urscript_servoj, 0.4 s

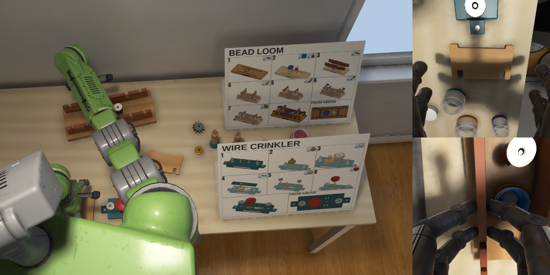R joints -26 56 -6 39 34 -108 -129, 614 63 58, -1 -1 -100, -99 -16 1, 8, tips 19 -11 146, 18 13 147, -18 13 146, -18 -11 147. L joints -32 -57 58 107 53 -139 82, 254 92 80, 0 0 -100, -100 5 0, 126, tips 18 73 146, 18 -73 147, -18 -73 147, -18 73 147. Torso joints 743. Base. Camera -103 -269 1469, 37 -2 -93, -6 -100 0
servoj([-0.4579, 0.9808, -0.1130, 0.6758, 0.5942, -1.8881, -2.2439]) # right
rq_move(239) # right
set_thumb([0.019, -0.011, 0.146]) # right
set_index([0.018, 0.013, 0.147]) # right
set_middle([-0.018, 0.013, 0.146]) # right
set_ring([-0.018, -0.011, 0.147]) # right
servoj([-0.5551, -0.9881, 1.0187, 1.8619, 0.9228, -2.4186, 1.4266]) # left
rq_move(0) # left
set_thumb([0.018, 0.073, 0.146]) # left
set_index([0.018, -0.073, 0.147]) # left
set_middle([-0.018, -0.073, 0.147]) # left
set_ring([-0.018, 0.073, 0.147]) # left
set_torso([0.743])
set_base([0.000, 0.000, 0.0000])

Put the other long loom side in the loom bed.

servoj([-0.4579, 0.9849, -0.1159, 0.6693, 0.5904, -1.8813, -2.2472]) # right
rq_move(215) # right
set_thumb([0.019, -0.018, 0.146]) # right
set_index([0.018, 0.018, 0.147]) # right
set_middle([-0.018, 0.019, 0.146]) # right
set_ring([-0.018, -0.018, 0.146]) # right
set_base([0.000, 0.000, -0.0002])
